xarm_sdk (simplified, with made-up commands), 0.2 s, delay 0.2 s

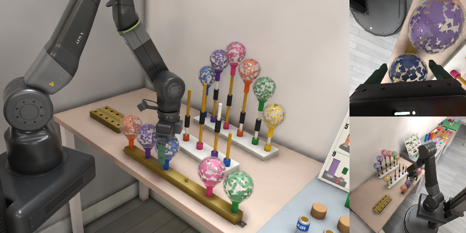R 312 -298 98, 0 1 -100, 98 17 0, 108. Base. Camera -518 -669 661, 83 35 -43, 41 -91 4
arm.set_servo_cartesian([312.1, -298.1, 98.2, 179.9, -0.5, 100.1])
arm.set_gripper_position(837)
base.move(0.0, 0.0, 0.0)

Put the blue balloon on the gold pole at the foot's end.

arm.set_servo_cartesian([312.2, -297.7, 88.5, 179.9, -0.3, 100.0])
base.move(-0.1, 0.0, 0.0)
